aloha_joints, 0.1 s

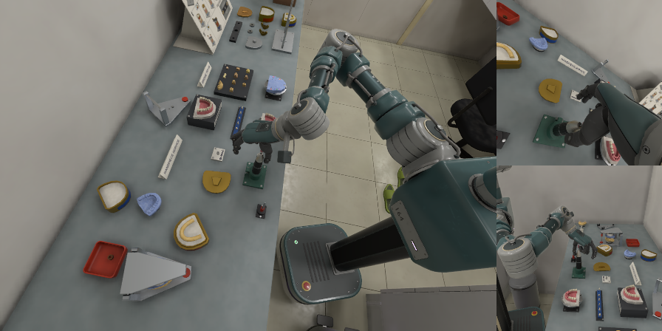R joints 102 74 -92 135 61 -93 88, 444 -259 120, 0 0 -100, 87 -49 0, 77, tips 15 1 125, 24 92 126, 7 92 125, -10 40 66, -22 39 59. Torso joints 628. Base. Camera 565 93 693, -16 -47 -87, -98 14 10
[1.772, 1.290, -1.611, 2.350, 1.066, -1.630, 1.539, 0.80, 0.015, 0.001, 0.125, 0.024, 0.092, 0.126, 0.007, 0.092, 0.125, -0.010, 0.040, 0.066, -0.022, 0.039, 0.059, 0.628, 0.000, 0.000, 0.000]

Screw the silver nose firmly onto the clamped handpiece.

[1.772, 1.295, -1.610, 2.350, 1.067, -1.629, 1.534, 0.79, 0.015, 0.001, 0.125, 0.024, 0.092, 0.125, 0.007, 0.092, 0.125, -0.010, 0.040, 0.066, -0.021, 0.039, 0.059, 0.628, 0.000, 0.000, 0.000]
